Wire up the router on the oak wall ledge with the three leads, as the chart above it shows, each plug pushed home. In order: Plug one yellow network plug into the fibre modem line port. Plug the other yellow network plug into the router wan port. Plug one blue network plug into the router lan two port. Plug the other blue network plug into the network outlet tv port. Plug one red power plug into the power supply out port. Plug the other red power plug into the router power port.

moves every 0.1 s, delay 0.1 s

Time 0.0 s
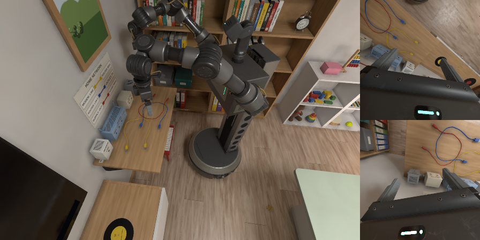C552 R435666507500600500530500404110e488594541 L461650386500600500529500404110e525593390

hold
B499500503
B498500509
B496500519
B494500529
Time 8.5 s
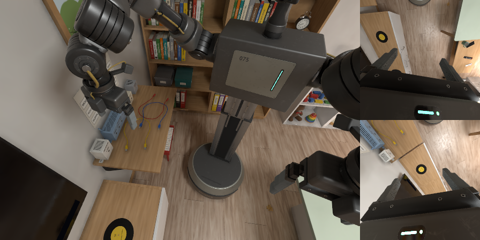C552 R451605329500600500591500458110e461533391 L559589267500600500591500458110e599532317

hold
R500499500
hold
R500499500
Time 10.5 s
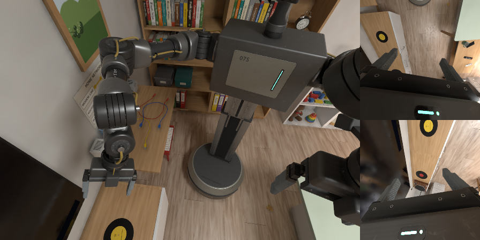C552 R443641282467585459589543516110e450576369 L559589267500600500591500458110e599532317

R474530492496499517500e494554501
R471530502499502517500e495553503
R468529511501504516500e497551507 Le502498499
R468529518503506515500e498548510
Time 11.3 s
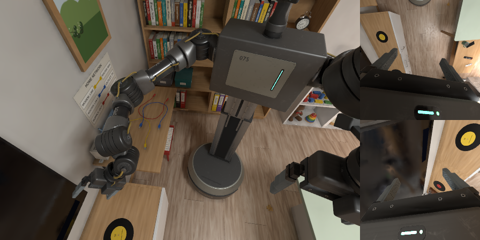C552 R418666289431564467564576514110e447617372 L559589267500600500591500458110e599532317

R485514523506506506500e502520508
R489510518505504505500e501515507 L501500500
R494507512504503504500e501510503
R498503505
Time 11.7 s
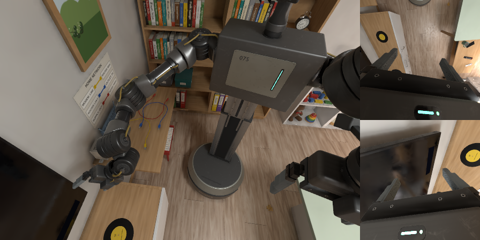C552 R412671298423560478558580516110e448626376 L559589267500600500591500458110e599532317

hold
R500499500
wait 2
R500500500
hold
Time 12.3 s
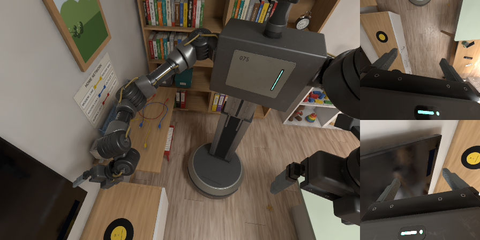C552 R411672299422559479557580516110e448627376 L559589267500600500591500458110e599532317

R502500498
R504500496500499499500e501504500
R507500492499497498500e502507502
R510501489499496497500e504510501
R512501486499496497500e506513500
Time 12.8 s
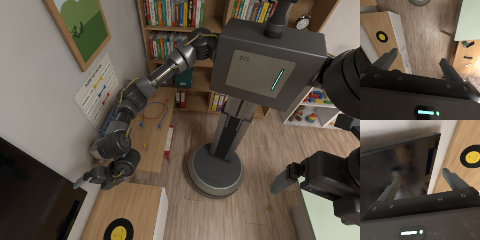C552 R413672297424561477558580517110e449628376 L559589267500600500591500458110e599532317

R513500485498496497500e508514500
R513500486498496496500e508518502
R512499487498496495500e510522503
R509499490499496495500e511523504
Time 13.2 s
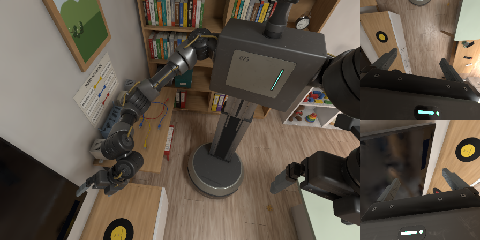C552 R418672291429564472561577519110e452635376 L559589267500600500591500458110e599532317

R505500495499497494500e512525505
R501502501499499493500e514527507
R495505509500500493500e515528509
R491509517501501492500e516529512
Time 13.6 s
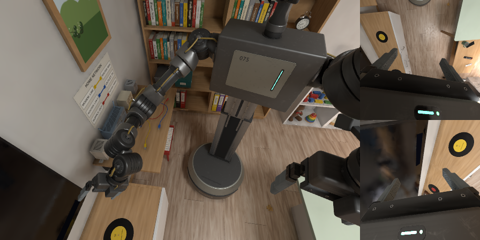C552 R421672289436571469568570520110e458646378 L559589267500600500591500458110e599532317

R487514526502502491500e517530513
R484520535503502490500e518529515
R483526544503503489500e519529517
R483531552503504488500e520528519
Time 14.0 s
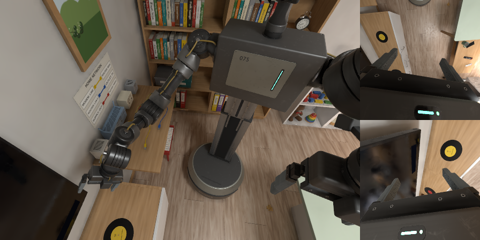C552 R415678299447580473578559521110e465658383 L559589267500600500591500458110e599532317

R485537560504504487500e520527520
R489540564504504487500e520525521
R493542568503504487500
R498542570503504487500
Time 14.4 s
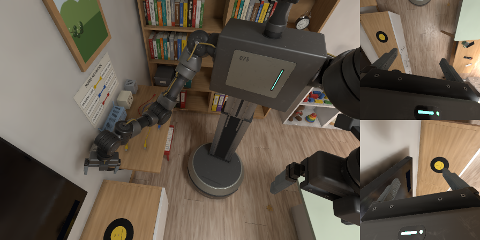C552 R408693323462590480589542519110e474670392 L559589267500600500591500458110e599532317

R503541570502503488500
R506538566501503489500e518517521
R509534562501503490500
R513531559501503491500
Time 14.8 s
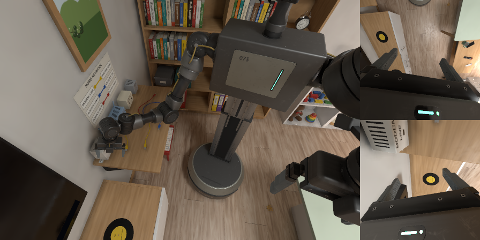C552 R407710352478596483596524516110e483678400 L559589267500600500591500458110e599532317

R513527551501503493500
R510519539501503495500e509506514
R509515531500502496500e505504512
R506509521500501497500e503503509
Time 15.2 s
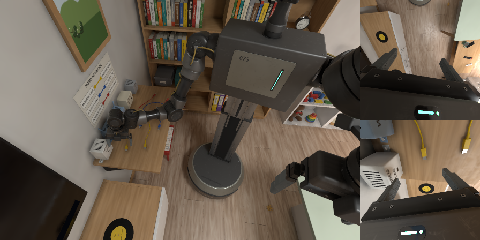C552 R412722374489598484598513512110e489683407 L559589267500600500591500458110e599532317

R504505511
hold
R500500501
hold
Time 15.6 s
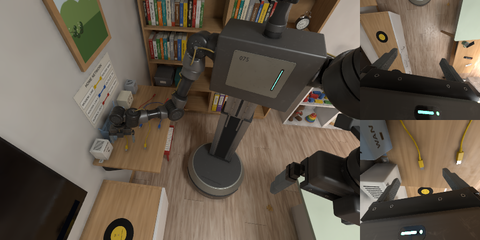C552 R413725380491598484599510511110e490684410 L559589267500600500591500458110e599532317

hold
R500503500501500499460
R500507500501500498460
R500514500501500497460
R500520500501501496460
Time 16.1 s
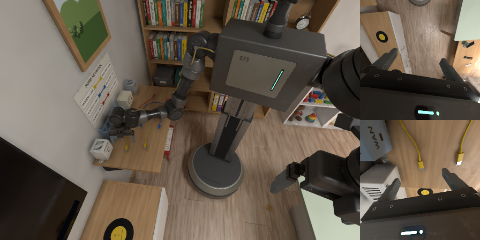C552 R413726380493599486599509511100e490684410 L559589267500600500591500458110e599532317

R500527501502501495460
R499530501502500495460
R500528501502500496466
R500523500
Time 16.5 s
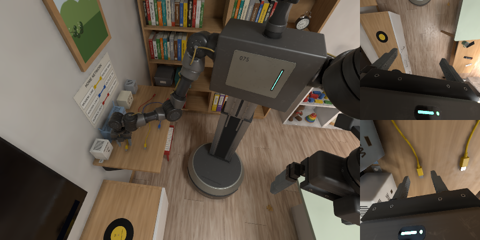C552 R413737381500599488599502510047e487682407 L559589267500600500591500458110e599532317

R501516500
R501509500500500500500
hold
R500502500
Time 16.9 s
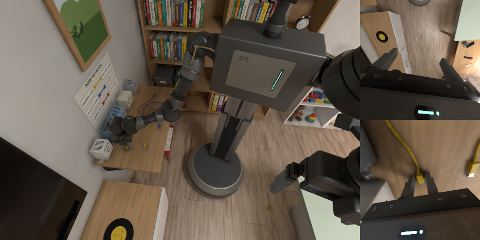C552 R413744381501599489599500510028e486681405 L559589267500600500591500458110e599532317

hold
R500502500500500500472
hold
hold
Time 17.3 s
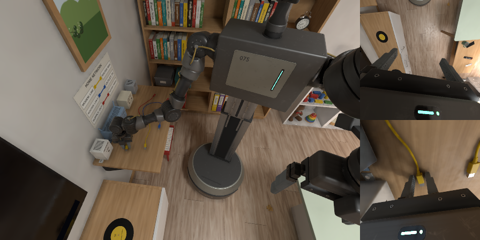C552 R413744381501599489599500510021e486681405 L560589267500600500591500458110e599532317

hold
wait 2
R500494500500501499500
R500484500500503500500
R501468498499508501500
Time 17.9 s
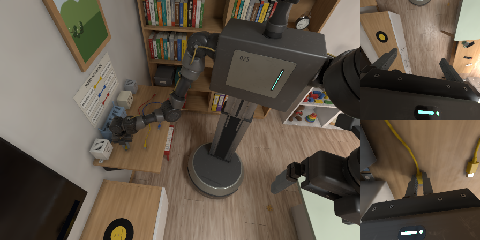C552 R413744381501599489600500510014e486682405 L559589267500600500591500458110e599532317

R504460496499514502500
R508469493499523501500
R511485491499529500500
R510496489499532498500
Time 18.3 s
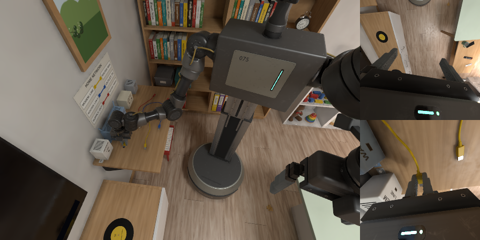C552 R414730379496599488599502488014e488683409 L559589267500600500591500458110e599532317

R506500489500533497500
R500501490501533498500
R495501491501532499500
R491500492500533499500
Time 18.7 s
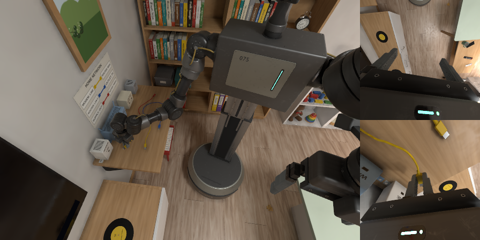C552 R417729375494599491582500443014e488683410 L559589267500600500591500458110e599532317

R489500492500533500500
R487501492500532500500e484488483
R487502492500532500500e484486478
R486501492500533500500e485485477
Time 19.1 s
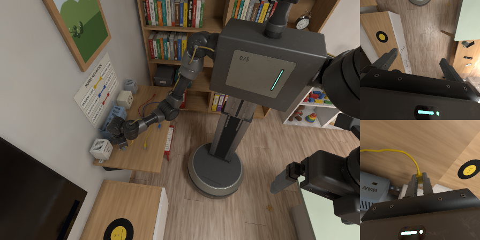C552 R413730371491599495546499411014e482679405 L559589267500600500591500458110e599532317

R485502492501532500500
R480508494501527500500
R477513496501521500500
R480514497500513500500
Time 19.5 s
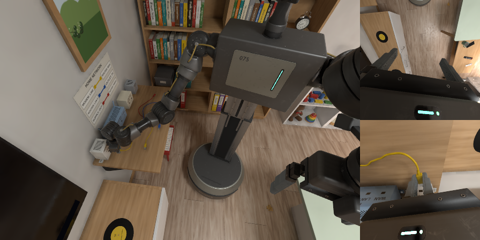C552 R406732368490599500502500400014e476672393 L559589267500600500591500458110e599532317

R484512498500507501500
R491506500500503501500
R497501500
hold
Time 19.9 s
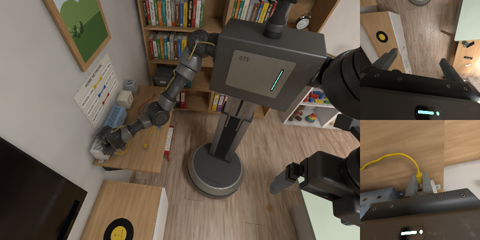C552 R399737367490599502488500401014e471665387 L559589267500600500591500458110e599532317

hold
R499499504
R497498507500500501500
R496498507
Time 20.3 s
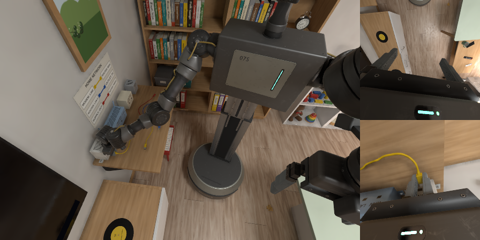C552 R399736367490599502488500401014e471665387 L559589267500600500591500458110e599532317

R497499505
R496499503
R496499501
R495500500
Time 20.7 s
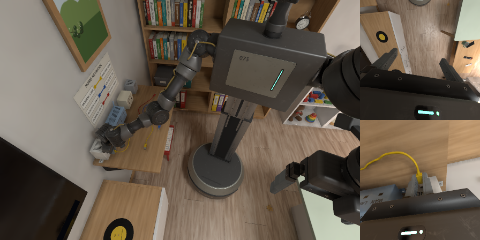C552 R397736370489599502488500401014e470666388 L559589267500600500591500458110e599532317

R493500501
R491500502
R489500502
R488500502
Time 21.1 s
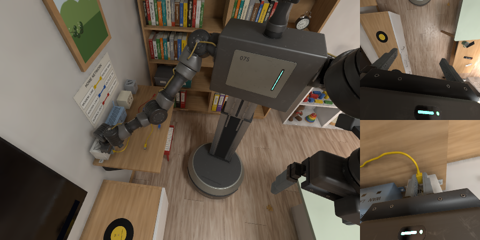C552 R395736370489599501488500401014e468663388 L560589267500600500591500458110e599532317

R487500502
R487500502
R490500502
R494500501
